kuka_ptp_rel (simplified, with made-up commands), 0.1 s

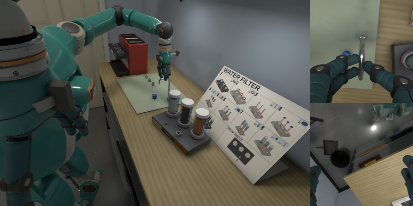R joints 101 109 -51 132 129 -104 -35, 260 -320 350, 0 0 -100, 0 100 0, 126, tips 0 -75 146, 12 74 147, -12 74 147. L joints 80 90 -66 112 -87 83 -23, 436 370 169, 6 6 -100, 44 -90 -2, 4, tips 0 11 145, 12 -10 146, -12 -10 146. Torso joints 467. Base. Camera 398 -478 571, -1 83 -56, 100 4 5

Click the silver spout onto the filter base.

R: PTP_REL {A1 -0.02, A2 0.05, A3 -0.01, A4 0.00, A5 -0.01, A6 0.02, A7 -0.06}
L: PTP_REL {A1 0.97, A2 0.12, A3 0.70, A4 0.50, A5 0.83, A6 1.36, A7 0.61}
L: GRIP(0.0)
